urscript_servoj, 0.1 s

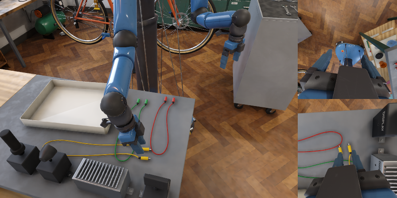R joints 40 32 59 17 -90 -85, 537 -517 933, 20 21 -96, 71 -70 -1, 30. L joints -15 6 107 0 -113 15, 447 114 981, 0 0 -100, 0 -100 0, 94. Torso joints 806. Base. Camera 914 -737 1573, -59 43 -68, 61 79 -4
servoj([0.7036, 0.5505, 1.0322, 0.2999, -1.5639, -1.4913]) # right
rq_move(173) # right
servoj([-0.2690, 0.1025, 1.8759, 0.0006, -1.9780, 0.2693]) # left
rq_move(0) # left
set_torso([0.806])
set_base([0.000, 0.000, 0.0000])

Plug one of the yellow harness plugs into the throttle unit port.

servoj([0.7225, 0.5882, 0.9614, 0.3119, -1.5465, -1.5625]) # right
servoj([-0.2676, 0.1016, 1.8769, 0.0007, -1.9783, 0.2679]) # left
set_base([0.000, 0.000, 0.0005])
